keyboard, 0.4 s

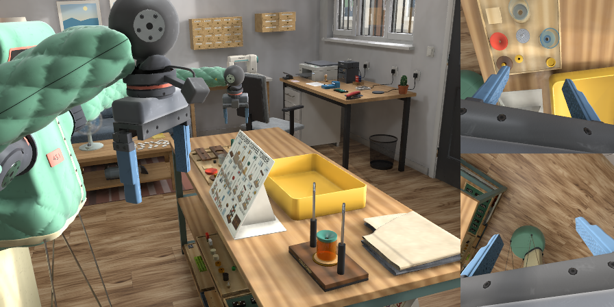R -110 222 565, 0 100 0, -45 0 -89, 110. L 6 471 1861, 1 98 18, 100 0 -5, 80. Base. Camera 742, -1 32 95, 100 5 0

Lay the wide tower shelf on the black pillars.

L> a26 f43 w81 k4 q8
